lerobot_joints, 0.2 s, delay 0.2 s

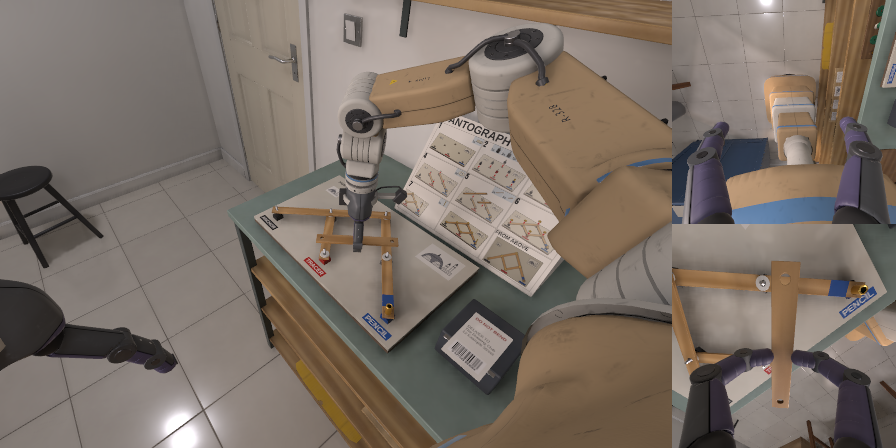R joints 102 44 -123 78 -67 13 -12, 436 -415 129, 0 0 -100, -72 70 0, 18, tips 0 -19 131, 0 15 131. L joints 128 2 -89 104 -81 37 -74, 283 48 350, -1 0 -100, 0 -100 0, 126, tips 0 75 146, 0 -74 147. Torso joints 580. Base. Head -40 42. Camera 81 -56 636, 57 -48 -67, -64 -77 0
{"right_j1.pos": 102.1, "right_j2.pos": 44.3, "right_j3.pos": -123.0, "right_j4.pos": 78.2, "right_j5.pos": -66.8, "right_j6.pos": 12.9, "right_j7.pos": -11.6, "right_grip.pos": 14, "right_thumb_x.pos": 0.0, "right_thumb_y.pos": -19.1, "right_thumb_z.pos": 130.9, "right_index_x.pos": 0.0, "right_index_y.pos": 15.1, "right_index_z.pos": 130.9, "left_j1.pos": 127.6, "left_j2.pos": 1.6, "left_j3.pos": -89.2, "left_j4.pos": 104.1, "left_j5.pos": -81.5, "left_j6.pos": 36.7, "left_j7.pos": -74.3, "left_grip.pos": 100, "left_thumb_x.pos": 0.0, "left_thumb_y.pos": 74.5, "left_thumb_z.pos": 146.0, "left_index_x.pos": 0.0, "left_index_y.pos": -74.0, "left_index_z.pos": 146.6, "t1.pos": 580.1, "forward.pos": 0.0, "left.pos": 0.0, "turn_left.pos": 0.0, "pan.pos": -40.1, "tilt.pos": 42.1}

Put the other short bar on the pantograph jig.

{"right_j1.pos": 94.8, "right_j2.pos": 40.3, "right_j3.pos": -123.7, "right_j4.pos": 70.1, "right_j5.pos": -61.7, "right_j6.pos": 13.0, "right_j7.pos": -13.7, "right_grip.pos": 2, "right_thumb_x.pos": 0.0, "right_thumb_y.pos": -14.0, "right_thumb_z.pos": 128.2, "right_index_x.pos": 0.0, "right_index_y.pos": 7.3, "right_index_z.pos": 126.5, "left_j1.pos": 127.6, "left_j2.pos": 1.6, "left_j3.pos": -89.1, "left_j4.pos": 104.2, "left_j5.pos": -81.5, "left_j6.pos": 36.7, "left_j7.pos": -74.2, "left_grip.pos": 100, "left_thumb_x.pos": 0.0, "left_thumb_y.pos": 74.6, "left_thumb_z.pos": 146.0, "left_index_x.pos": 0.0, "left_index_y.pos": -74.0, "left_index_z.pos": 146.6, "t1.pos": 580.1, "forward.pos": 0.1, "left.pos": 0.0, "turn_left.pos": 0.0, "pan.pos": -40.0, "tilt.pos": 42.1}
